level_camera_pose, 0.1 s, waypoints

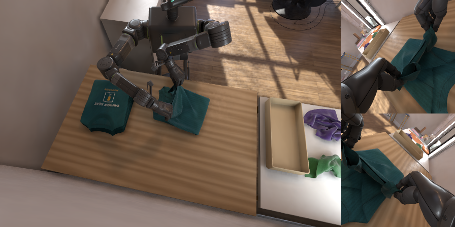R -35 930 409, 1 100 0, 99 -1 -12, 0, tips 14 42 124, 23 54 127, 2 47 125, -13 47 122, -28 49 109. L 24 930 609, 1 100 0, -75 1 67, 0, tips 16 -38 125, 21 -53 126, 6 -50 127, -13 -48 122, -28 -49 109. Base. Camera 1070, -1 92 40, 100 1 0
R491732352501600500599499488000t500500500i500500500m500500500r500500500l500500500 L506732402501600500425501567000t500500500i500500500m500500500r500500500l500500500 B500500500

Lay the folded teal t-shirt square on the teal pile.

R487738354500600500599500487000t506536480i496478489m503490494 L502739404500600500426500567000t505461479i498522490m499514493r500499500
